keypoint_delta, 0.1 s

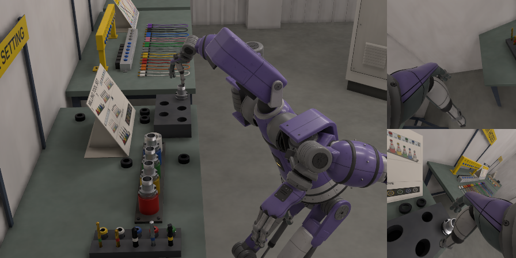R -89 1012 2214, 0 100 -1, -54 1 84, 78, tips 15 0 124, 24 93 126, 7 93 125, -10 40 66. L 193 895 1017, 0 100 0, 83 0 55, 96, tips 15 12 123, 21 -106 124, 4 -106 125, -13 -107 122. Base. Camera 1217, -1 50 86, 100 1 0

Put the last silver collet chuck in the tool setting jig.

R511514545495501505502499499t500500500i500500500m500500500r500500501 L500500500500500500500500500 B500500500
